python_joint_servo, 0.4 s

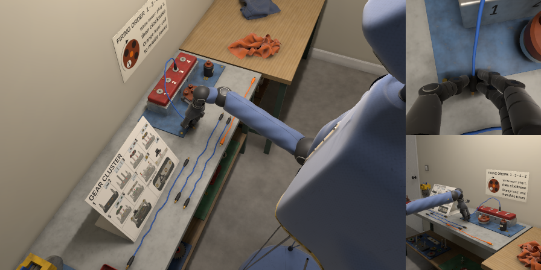R joints 16 1 -9 87 -34 -84 126, 825 -98 811, 29 5 -96, 13 -99 -1, 16, tips 0 -20 176, 15 18 178, -15 18 179. Torso joints 922. Base. Camera 3 592 2148, 43 -41 -80, -69 -72 -1
arm.servo_j([0.280, 0.020, -0.160, 1.512, -0.600, -1.465, 2.207])
arm.gripper.move(0.016)
arm.move_thumb(0.000, -0.020, 0.176)
arm.move_index(0.015, 0.018, 0.178)
arm.move_middle(-0.015, 0.018, 0.179)
torso.move(0.922)
base.move(0.000, 0.000, 0.000)

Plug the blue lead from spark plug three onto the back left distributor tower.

arm.servo_j([0.282, 0.032, -0.178, 1.506, -0.590, -1.459, 2.214])
arm.gripper.move(0.000)
arm.move_thumb(0.000, -0.015, 0.177)
arm.move_index(0.015, 0.011, 0.178)
arm.move_middle(-0.015, 0.015, 0.178)
